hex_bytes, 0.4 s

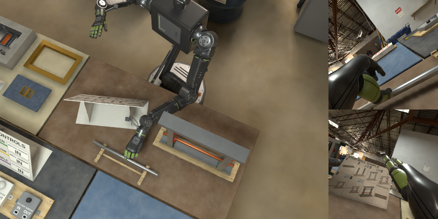R -357 1510 1057, 22 58 -78, -18 -76 -62, 30, tips 56 104 74, 27 144 97, 4 154 102, -17 145 97, -39 121 88. L -203 1634 371, -27 81 -51, 36 58 73, 20, tips 15 -22 124, 15 -71 126, 6 -44 74, -10 -41 66, -22 -39 59. Base. Camera 1710, 0 93 37, 100 0 0

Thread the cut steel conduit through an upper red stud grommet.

800800800800800800B1380080080080080080080080080080080080080080080081A86A92981F7CC814CB3800800800800800800800800800800800800800800800800800800
